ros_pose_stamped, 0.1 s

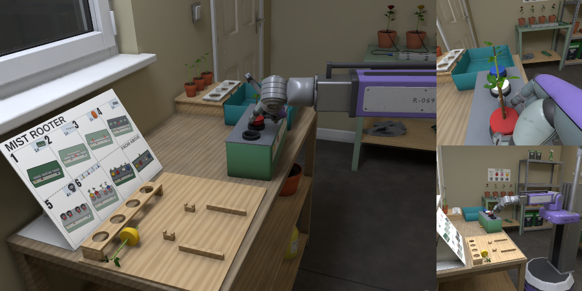R 676 -58 161, 62 -23 -75, -37 -93 -2, 19, tips 15 20 122, 16 76 123, 7 32 70, -8 29 64, -17 31 56. Camera 338 1007 616, 37 -82 -44, -92 -39 -5
pose: {position: {x: 0.6760, y: -0.0577, z: 0.1611}, orientation: {x: 0.918, y: -0.179, z: 0.349, w: 0.059}}
gripper: {position: 0.0192}
thumb: {thumb_x: 0.0153, thumb_y: 0.0201, thumb_z: 0.1220}
index: {index_x: 0.0156, index_y: 0.0762, index_z: 0.1232}
middle: {middle_x: 0.0067, middle_y: 0.0325, middle_z: 0.0695}
ring: {ring_x: -0.0075, ring_y: 0.0286, ring_z: 0.0638}
little: {little_x: -0.0167, little_y: 0.0310, little_z: 0.0562}

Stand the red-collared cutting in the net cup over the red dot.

pose: {position: {x: 0.6762, y: -0.0568, z: 0.1520}, orientation: {x: 0.918, y: -0.179, z: 0.349, w: 0.058}}
gripper: {position: 0.0043}
thumb: {thumb_x: 0.0169, thumb_y: 0.0343, thumb_z: 0.1189}
index: {index_x: 0.0165, index_y: 0.0619, index_z: 0.1212}
middle: {middle_x: 0.0067, middle_y: 0.0325, middle_z: 0.0694}
ring: {ring_x: -0.0079, ring_y: 0.0285, ring_z: 0.0629}
little: {little_x: -0.0167, little_y: 0.0311, little_z: 0.0575}
